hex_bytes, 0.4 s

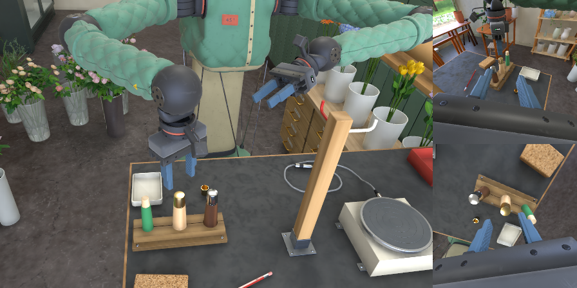R -48 506 534, 1 100 0, -72 1 -70, 50. L 141 412 717, -74 35 -58, -52 27 81, 46. Camera 696, 4 61 79, 100 -6 0

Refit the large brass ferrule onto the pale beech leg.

8078035C88008008008C67FF7FD7FF80080080093D
